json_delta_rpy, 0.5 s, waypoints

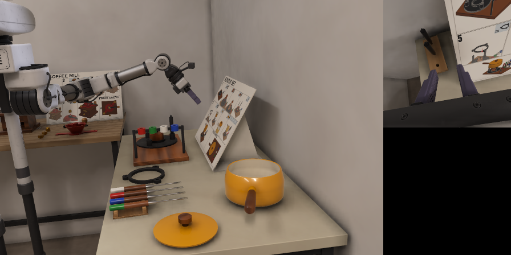R 826 327 163, 62 -2 -79, -3 -100 0, 36. Base. Camera 626 -1205 445, 11 96 -25, 99 -12 -6

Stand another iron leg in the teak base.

{"arm": {"position": {"x": 81.3, "y": 53.7, "z": -40.8}, "rotation": {"roll": 0.0, "pitch": -0.4, "yaw": -17.7}}, "base": {"forward": -0.1, "left": -0.2, "turn_left": 0.0}}
